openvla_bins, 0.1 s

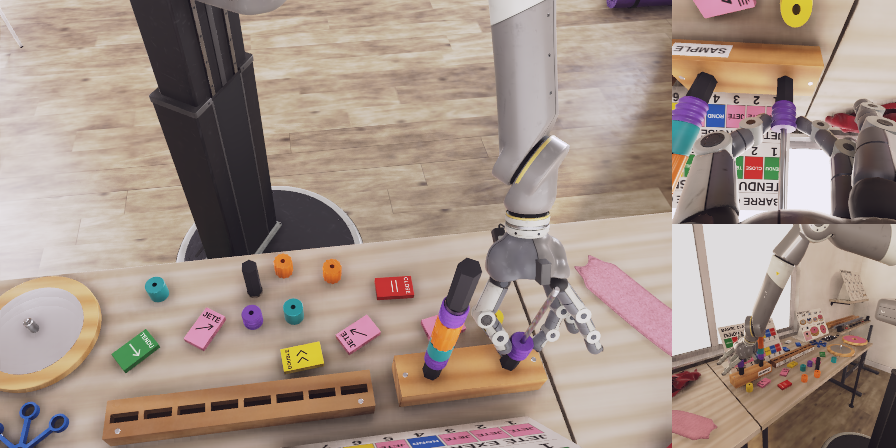R 284 176 821, 7 95 31, 99 -9 7, 30, tips 0 -28 175, 30 99 175, 0 25 178, -30 99 175. Base. Camera 896, 0 -60 -80

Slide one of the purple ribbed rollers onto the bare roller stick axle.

128 127 129 128 128 128 53 128 126 128 128 128 128 128 131 128 128 128 128 128 128 128
